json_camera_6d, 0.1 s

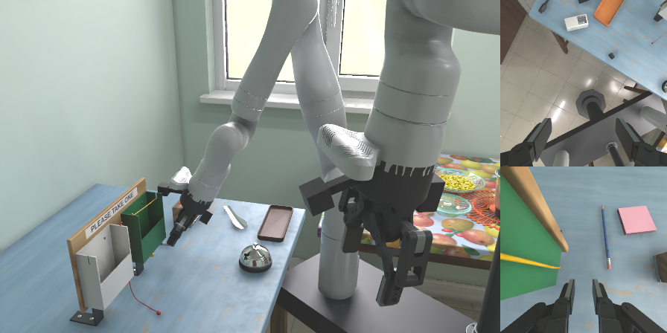R -188 173 1163, -48 77 43, 19 -38 90, 26. L 135 115 523, -10 89 44, -24 -45 86, 85. Camera 686, -1 -92 -39
{"right": {"position": [-0.188, 0.173, 1.163], "rotation": [-0.858, -0.512, -0.037, 0.190, -0.383, 0.904], "gripper": 0.026}, "left": {"position": [0.135, 0.115, 0.523], "rotation": [-0.966, 0.025, -0.258, -0.241, -0.454, 0.858], "gripper": 0.085}}

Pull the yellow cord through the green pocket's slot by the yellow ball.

{"right": {"position": [-0.188, 0.173, 1.163], "rotation": [-0.858, -0.513, -0.037, 0.190, -0.383, 0.904], "gripper": 0.026}, "left": {"position": [0.135, 0.115, 0.523], "rotation": [-0.966, 0.024, -0.258, -0.240, -0.454, 0.858], "gripper": 0.085}}
